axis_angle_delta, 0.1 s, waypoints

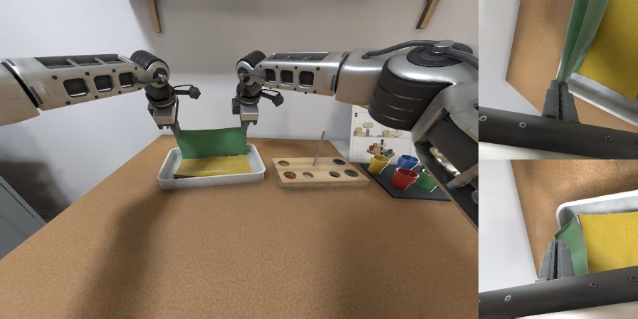R 659 -93 130, 50 1 -87, -87 -1 -50, 2. L 657 136 129, 50 0 -86, -86 -1 -50, 2. Base. Head -7 31. Camera 129 -11 325, 85 -10 -52, -12 -99 0

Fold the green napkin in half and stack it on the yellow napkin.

right position: -2.2 -0.1 -2.0; rotation: 0.43 0.80 -0.42 0.1; gripper: 0.4
left position: -2.2 0.0 -1.9; rotation: 0.73 0.66 0.18 0.3; gripper: 0.3
head: 0.6 0.2
